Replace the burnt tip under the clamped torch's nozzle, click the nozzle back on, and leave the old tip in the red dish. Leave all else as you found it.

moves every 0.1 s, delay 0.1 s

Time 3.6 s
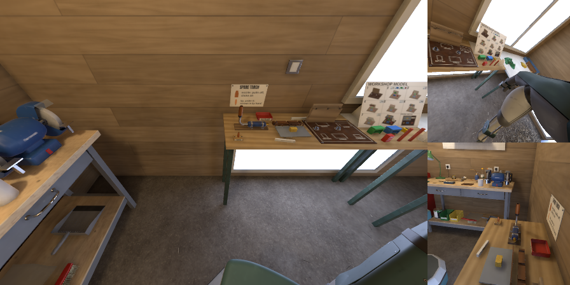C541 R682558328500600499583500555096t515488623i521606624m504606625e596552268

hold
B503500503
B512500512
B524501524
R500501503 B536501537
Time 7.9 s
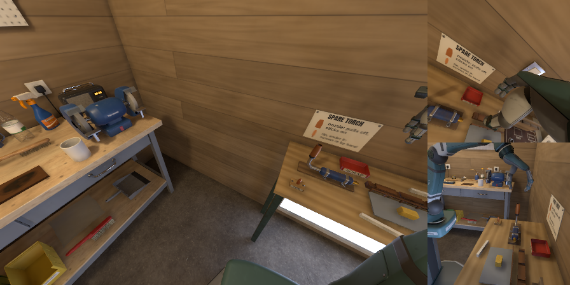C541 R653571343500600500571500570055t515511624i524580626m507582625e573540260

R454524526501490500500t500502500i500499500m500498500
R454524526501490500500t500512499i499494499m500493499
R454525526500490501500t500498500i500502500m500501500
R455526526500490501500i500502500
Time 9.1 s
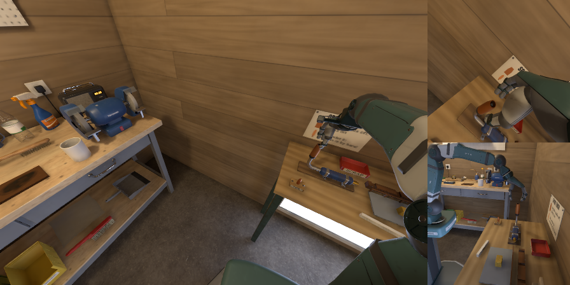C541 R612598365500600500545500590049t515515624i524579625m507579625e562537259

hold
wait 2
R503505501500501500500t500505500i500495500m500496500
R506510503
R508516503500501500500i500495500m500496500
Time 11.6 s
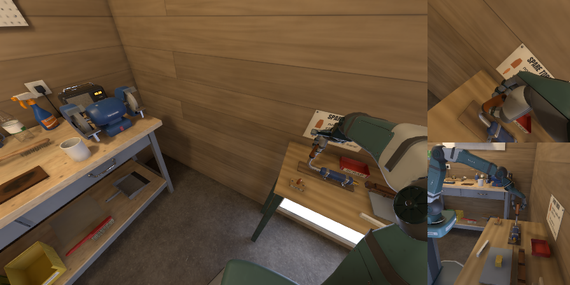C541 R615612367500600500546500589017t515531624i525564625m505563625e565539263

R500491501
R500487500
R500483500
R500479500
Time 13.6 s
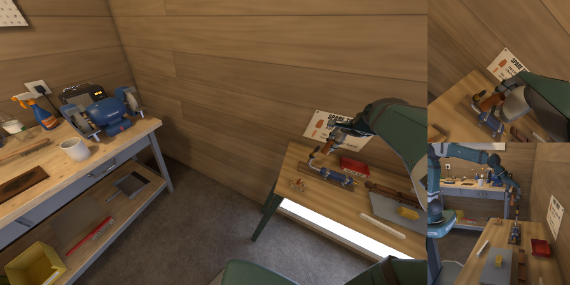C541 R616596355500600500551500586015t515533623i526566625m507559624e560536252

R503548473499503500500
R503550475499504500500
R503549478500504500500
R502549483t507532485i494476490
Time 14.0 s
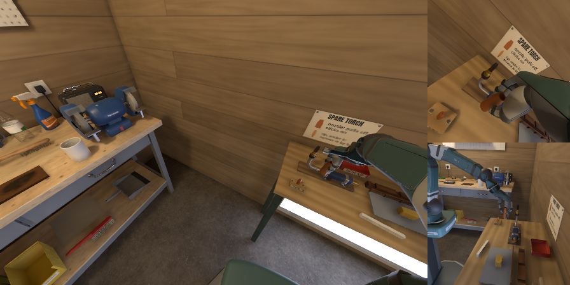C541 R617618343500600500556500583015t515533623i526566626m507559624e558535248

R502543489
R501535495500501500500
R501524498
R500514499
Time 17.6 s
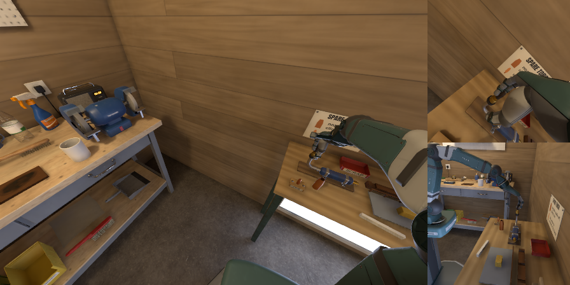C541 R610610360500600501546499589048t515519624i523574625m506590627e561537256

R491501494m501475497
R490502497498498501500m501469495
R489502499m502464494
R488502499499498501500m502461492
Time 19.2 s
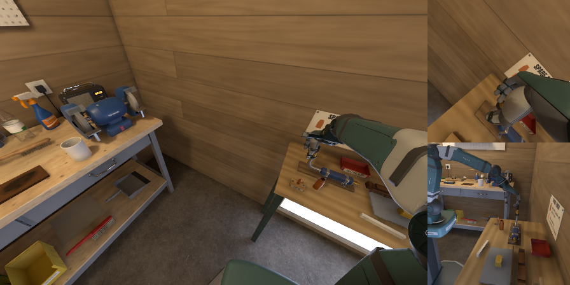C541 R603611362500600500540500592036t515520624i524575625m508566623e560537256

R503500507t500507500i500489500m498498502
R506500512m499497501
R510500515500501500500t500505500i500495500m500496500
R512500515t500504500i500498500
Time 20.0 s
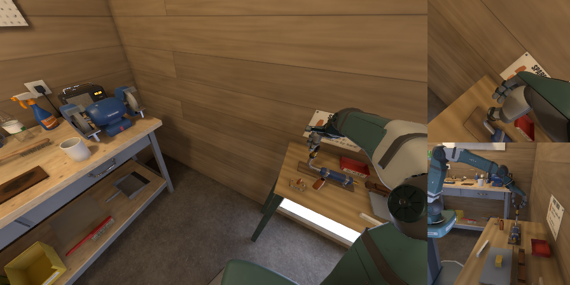C541 R610611371500600500543500590016t516531624i524562625m507563625e564539264

R522500499501504500500t500497501i500502500m500501500
R521500491501504500500t500498501m500501500
R515500482500504500500t495498501i501503501
R508500477t491499501
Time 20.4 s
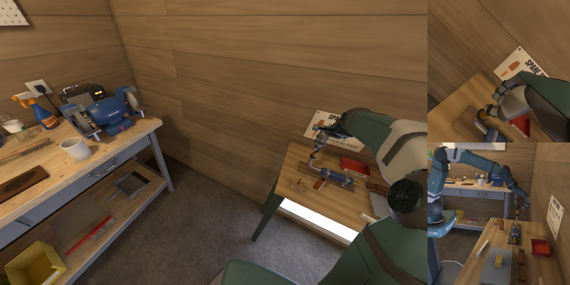C541 R618610370500600500547500588018t526530624i523562625m507563625e568540266

R498500477t486501500
R485500485500498499500t493502499
R477500496500496500500t497501500
R477500507500495500500t500501500
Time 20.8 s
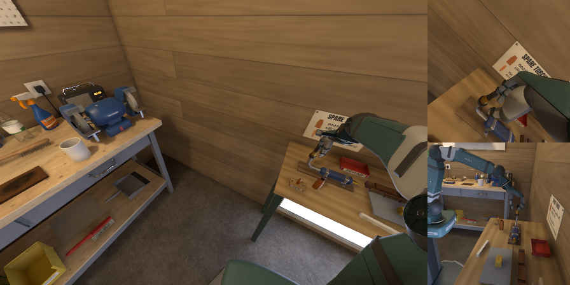C541 R616610362500600500548499588023t514529624i524571627m507564625e564538260

R481501516499495500500i499489498
R490501522i499489498
R498500526i499491498m501502501
R505500522500500500500i500497499m501502501
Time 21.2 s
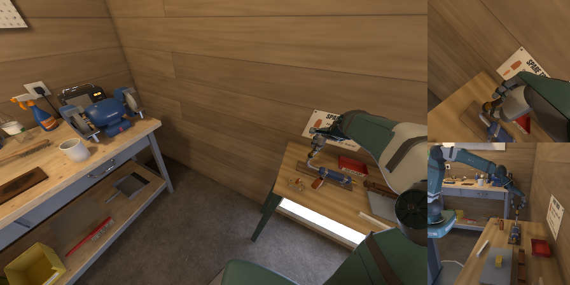C541 R612611368500600500544500590018t515530625i524562625m506564625e563539263

R518500505501503500500i500502500m501500500
R521500492501505500500
R515500483500504500500
R509500477500503500500
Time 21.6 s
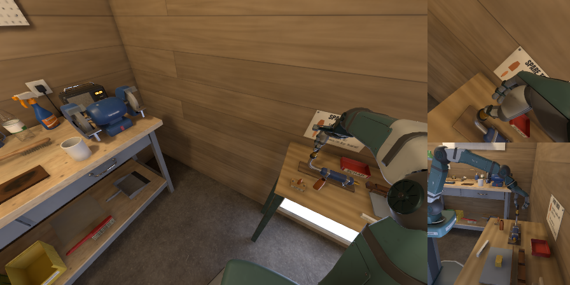C541 R618610369500600500548500588021t526527625i524563625m507564625e568540266

R498500478500501500500t489505499m499500500
R483500485500498500500t495502499
R478500497500496500500t499501499
R477501507499495500500
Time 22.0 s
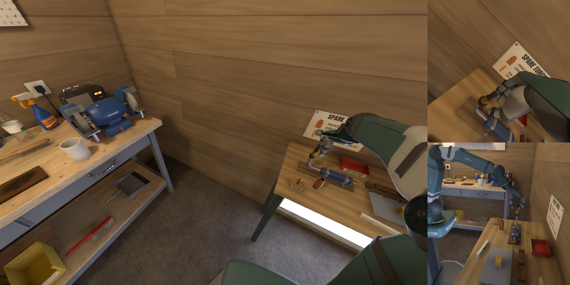C541 R616610362500600501548499588022t514530624i523570626m506564625e564538260

R480501517499495500500t501500500i500490498
R490500522i499489498
R498500525i499492499
R509501518500501500500i500499500
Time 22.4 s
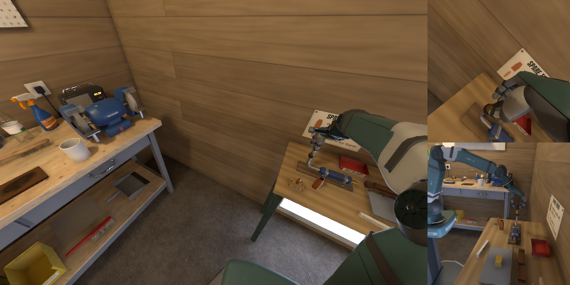C541 R611610369500600500544500590018t515530624i523562625m506565626e564538262

R521500504500503500500i500502501m501499500
R521500493500504500500
R515500483500504500500i500502500
R509500476500503500500
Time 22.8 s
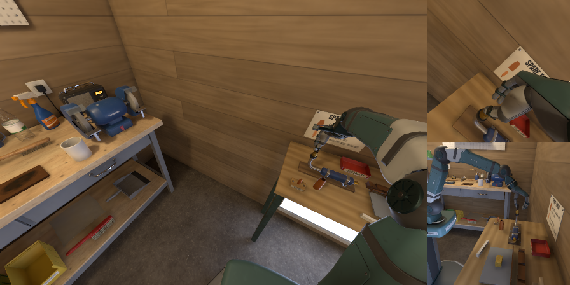C541 R618610369500600500548500588023t525526625i523563626m507564625e568540266

R497500478t490506499
R483500486500498499500t497502500
R478500497500496500500t500501500
R477501507500495500500t501500500
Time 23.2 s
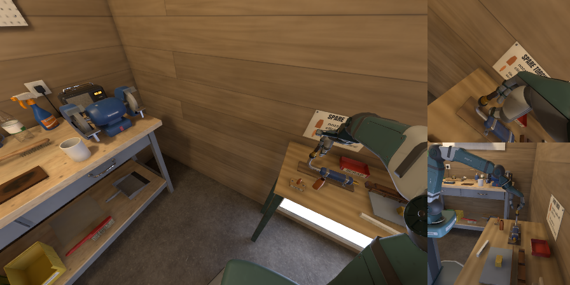C541 R616610362500600501548499588022t514530624i523571626m507563625e564538260

R481501517499495500500i500490499
R490500521i500489498
R497500525i500491498m501501500
R507501520500501500500t500499500i500498499m501500499
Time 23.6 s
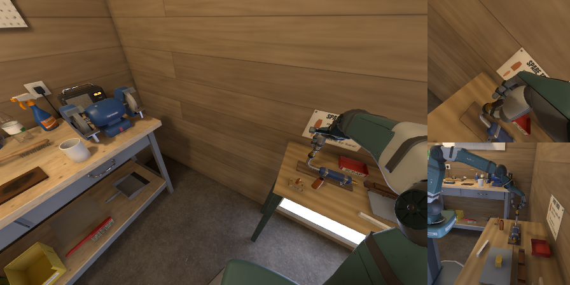C541 R612610368500600500544500590018t515530624i524562625m506564626e564538262

R520500505500503500500i500502500
R521500493500504500500i500503501
R515500483500504500500
R510500477501503500500t491504499
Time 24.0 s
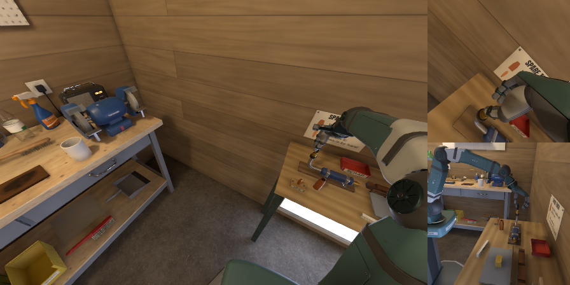C541 R618610369500600500548500588023t525525625i524563625m507564625e568540266

R506501484500502500500t490507499
R500500494t497503500
Rt500501500
R500500500t501499500
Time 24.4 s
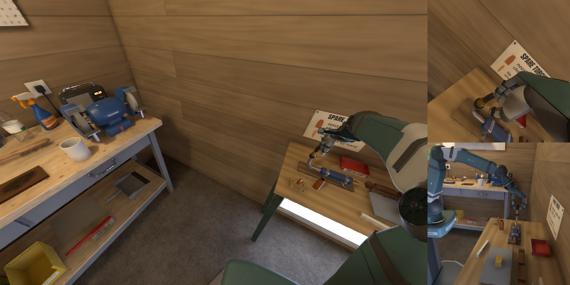C541 R620610364500600500550500587018t514531624i524564625m507564625e566539262

R497500499
R490500496500499500500t501499500
R484499492500498500500
R479498498500496500500
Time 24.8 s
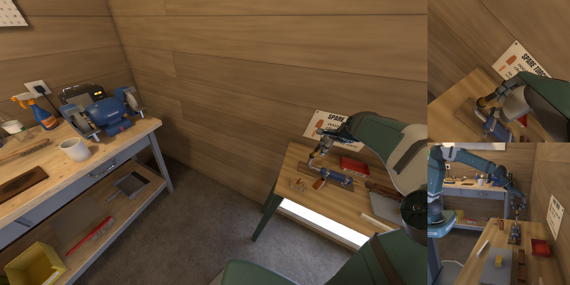C541 R617610363500600500549500587020t515530624i524565626m507564625e565538261

R477500507500495500500
R483501516500495500500i499489498
R491500522i499490498
R498500525m501500501
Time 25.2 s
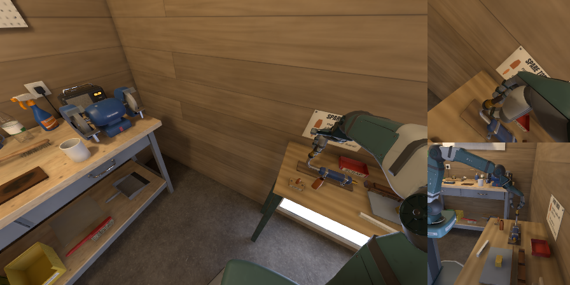C541 R612610366500600500545500590020t515530624i524565626m505565625e562538261

R510501518500501500500i500499499m501498500
R521500504500503500500i500502500m500499500
R520499493500504500500i500503501
R515499483500504500500t495503500
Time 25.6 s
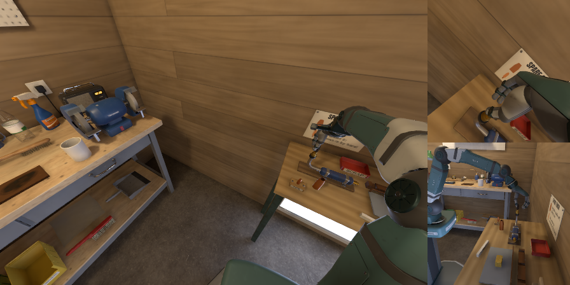C541 R617610371500600500546500589021t522527625i524562625m506564625e567540267

R509500477500503500500
R497500478t490507499
R483500485500498500500t496503499
R478499496500496500500t499500499
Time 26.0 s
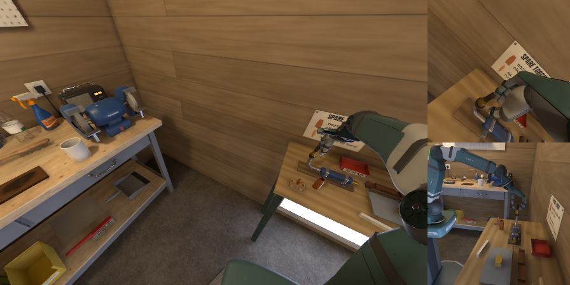C541 R617610363500600500549500587019t515530625i524564626m506564625e565538262

R477500507500495500500t500499500
R481501517500495500500t501499500i500490498
R491501522i500490497m501500500
R498500526i499492498m502501501
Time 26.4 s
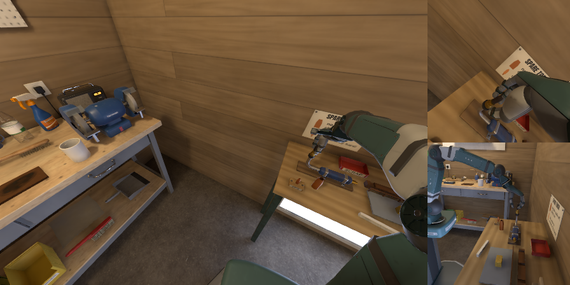C541 R612610366500600501545499589020t515530624i524565626m505564625e562538261

R509501519499500500500i500499500m501499500
R520499503500503500500i500502501
R521500492500505500500
R515500483500504500500
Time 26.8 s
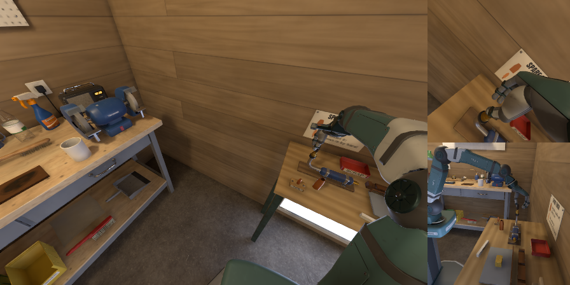C541 R617609371500600500546500589020t522528625i524562625m506564626e567540267

R509500477500503500500i500501500
R497500478t490506499
R484499485500498500500t496503499
R478499497500496499500t499501500
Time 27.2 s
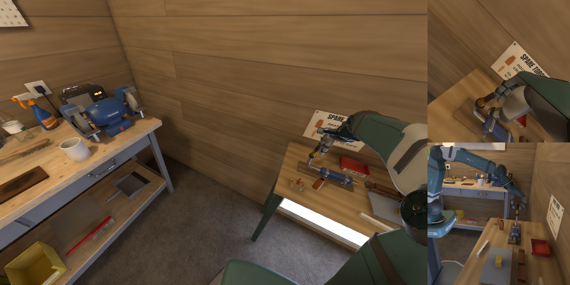C541 R617609363500600500549500587020t515530624i524564625m506564625e565538262

R477501507500495500500
R481501516499495500500i500490498
R491501522i499490498
R498500526i499492498
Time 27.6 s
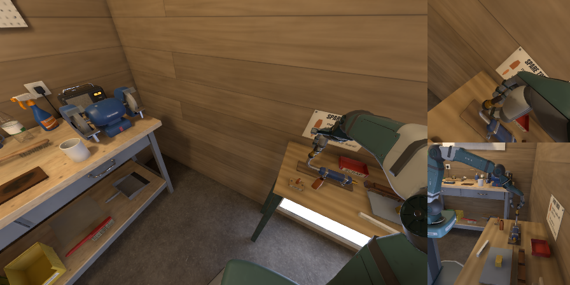C541 R612609366500600500544500590019t514530624i524565625m505564625e562538261

R509501519500501500500i500499500
R521499504501503500500i500502501
R521500493500505500500i500503501
R515500482500504500500
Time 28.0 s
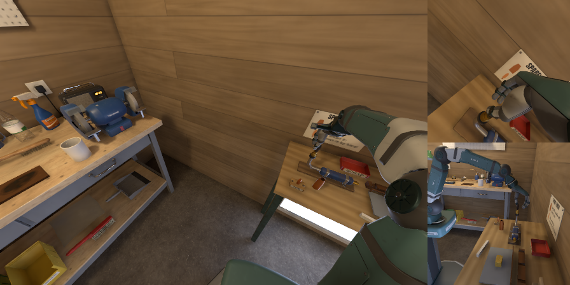C541 R617609371500600500546500589018t522530625i524562625m506564625e567540267

R509500477500504500500
R500500483501504502500t485497501
R493499496503505504500t485500499
R489500505503506505500t497500500
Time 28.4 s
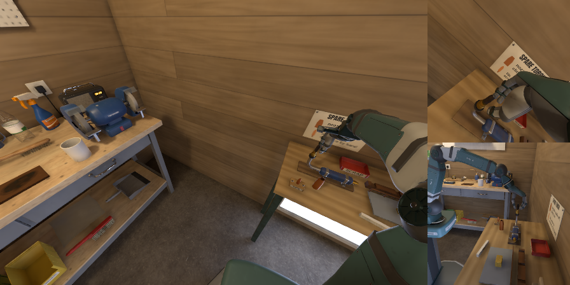C541 R618609365498600501552500586019t516530625i524564625m506564625e565539263

R491500504503505504500
R496500502502503503500t502500500
R498500501t502500500
hold
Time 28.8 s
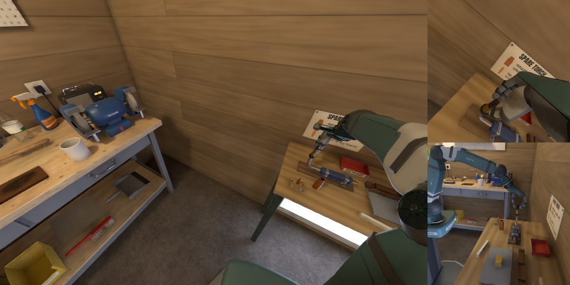C541 R615609367493600505557500582019t514530624i524564625m506564625e565538262

hold
Rt500505500i500495500m500495500
hold
Rt500505500i500495500m500495500
Rt500505500i500494500m500494500
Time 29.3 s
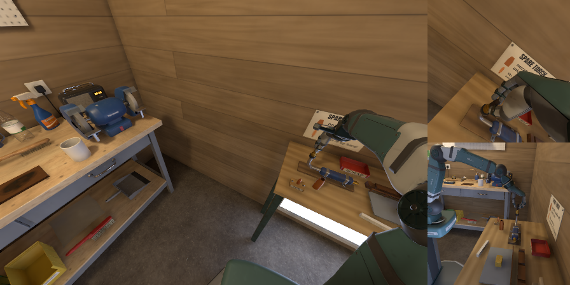C541 R615609367493600505557500582011t515534624i524560626m506560626e565538262

Rt500504500i500494500m500494500
Rt500499500i500499500m500494500
Rt501504499i499497499m500498499
Rt501509497i499495498m500497497
Rt501515495i498493497m499495496
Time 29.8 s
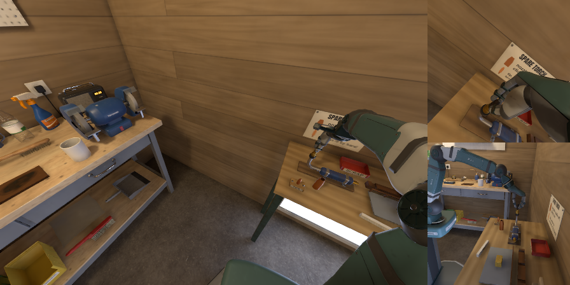C541 R615609367493600505557500582007t515535625i524557626m507556626e565538262

Rt501512496m499495497
R500499500500499499500t501509497i499495498m499496498
R500498500498494496500m500496498
R499497501496489493500
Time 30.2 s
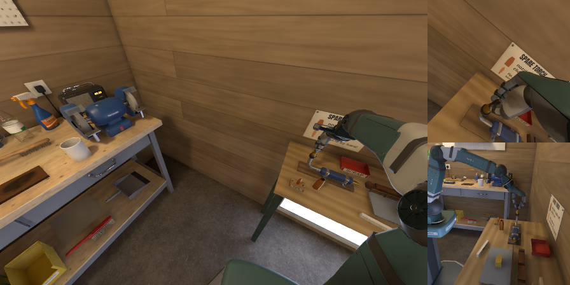C541 R615609367494600505556500583005t515537624i524557626m506556625e565538262

R498496501495486492500i499494498
R498496501495485491500t501510497m500496498
R498497501495484490500t501511496i498493497
R498499500496484489500t501512496m500495498
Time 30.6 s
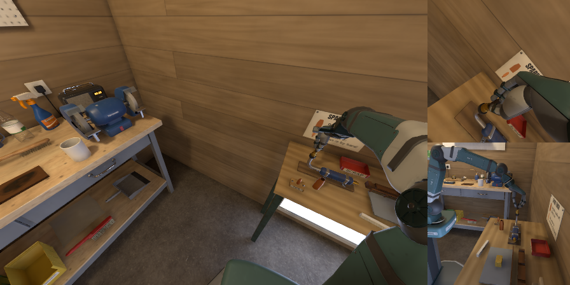C541 R615608367506600498538500593004t515537624i525557626m506556625e565539262

R498500500497485489500i498492497
R498499500498487491500
R499496500499497498500
R501493500501508506500
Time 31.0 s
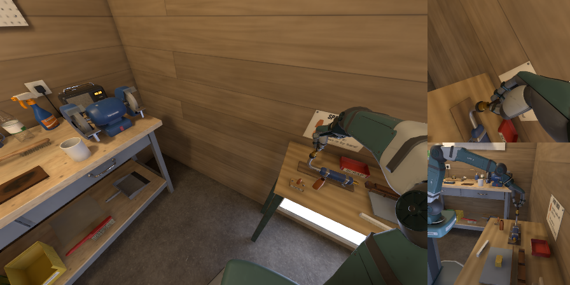C541 R615607367521598496519500598003t516538624i524556625m507555625e564538262

R502490500503514510500
R502490500503515510500
R502492499504515510500
R502494499504513509500
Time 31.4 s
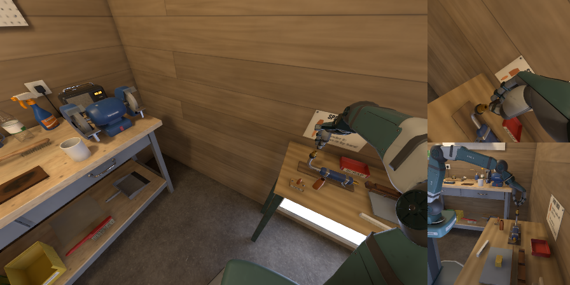C541 R615604367507600497537500593003t516538624i524556625m507555625e564538262

R501497499503508505500
R501499500501503502500
hold
hold
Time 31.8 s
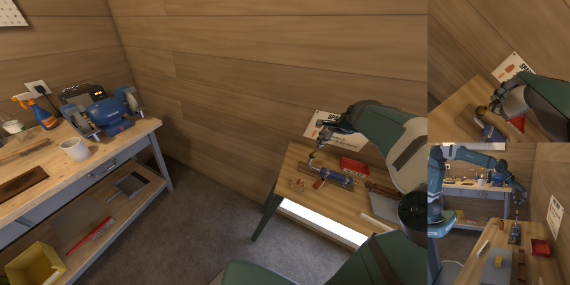C541 R615603367500600500546500589003t516538624i524556625m507555625e564538262

R509500499500501500500
R519500499500503500500
R531503499500506500500
R540506499500507500500
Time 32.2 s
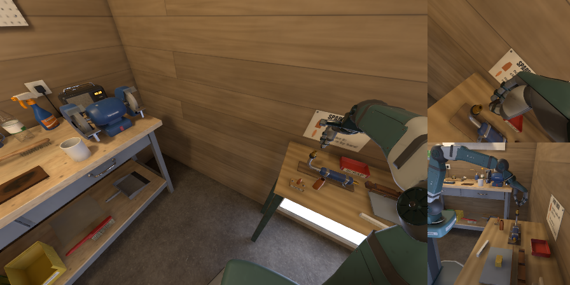C541 R620603367500600500549500587003t516538624i524556625m507555625e565539263

R546511498500508500500
R550514498500508500500
R551516498500508499500
R552517498500507499500
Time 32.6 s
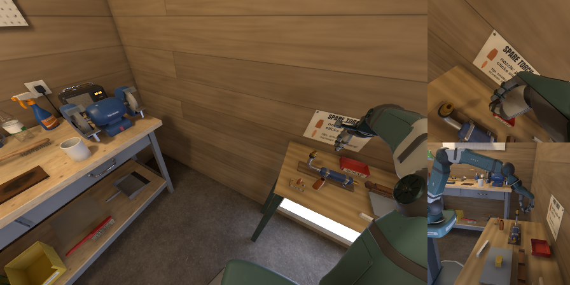C541 R636607367499600500558500582003t516538624i524556625m507555625e573542269

R552517497500507499500
R551517497500507499500
R550519497500507500500
R547522498500506500500
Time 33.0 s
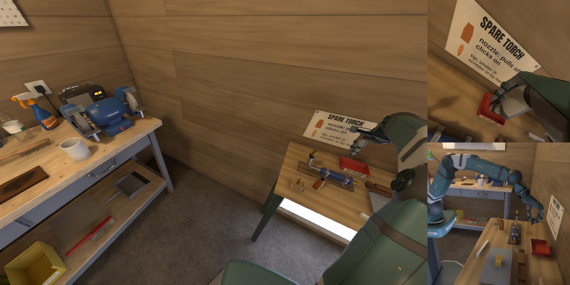C541 R660615367500600500566500575003t516538624i524556625m507555625e584549276

R538528498500504499500
R526532498501503499500
R513529498
R506522499t499511496
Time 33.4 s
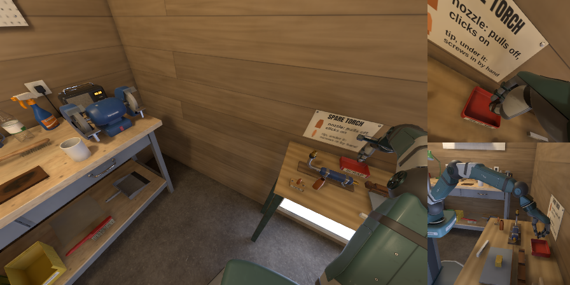C541 R674626366500600500571500571003t516538624i524556625m507555625e594558281

R502512499
hold
hold
R499499500500500500500
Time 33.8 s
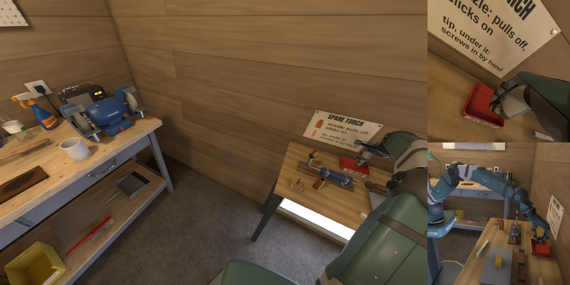C541 R674631366500600500571500570003t515538624i524556625m507555625e595559282

hold
hold
R500510500
R500519500
R500520500
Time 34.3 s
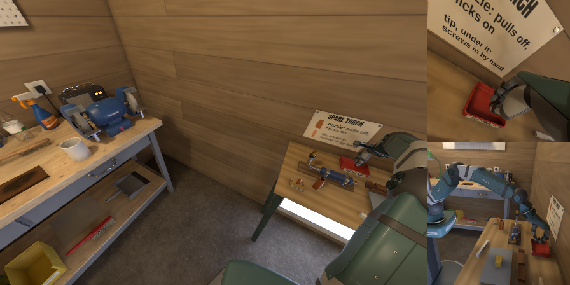C541 R674634366500600500571500570003t515538624i524556625m507555625e596559283

R500514500
R500507500
R500502500
hold
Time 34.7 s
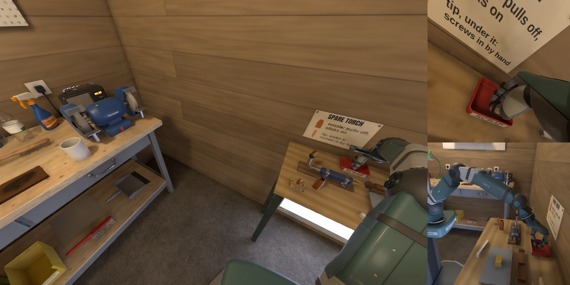C541 R674638366500600500571500570003t515538624i524556625m507555625e596561283

hold
Rt500508497i498494498m500496498
R500499500t500503499i499498499m500499499
Rt500499500i500501500m500501500
R500498500t500497500i500503500m500504500
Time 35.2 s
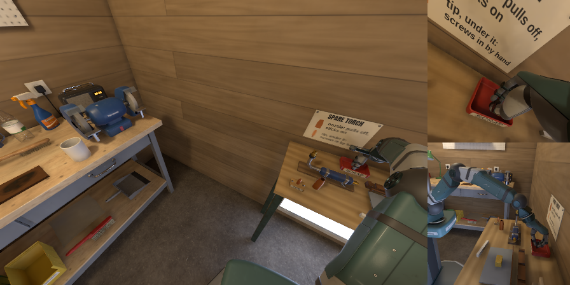C541 R674638366500600500571500570004t515537624i524556625m507555625e596561283

R500490500t500495500i500505500m500505500
R499479500t500486500i501513500m500515500
R494467498t500489500i500512500
R487462496500499500500t500493500i499508500m500508500
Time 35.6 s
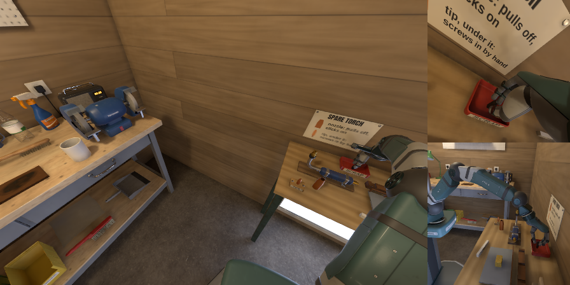C541 R674634366500600500571500570016t515531624i525563625m507562625e596560283

R474463492500498500500i499502500
R462471489500497500500
R453483486500496500500
R448494486499495500500
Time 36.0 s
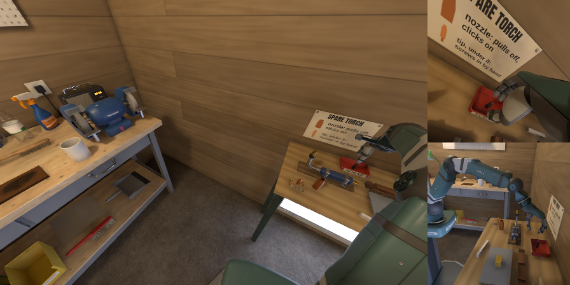C541 R664620363500600501569499572031t515524624i524570625m507570625e587551276

R446500485499494501500
R445500485499494501500
R446500485500494501500
R446500486500493500500
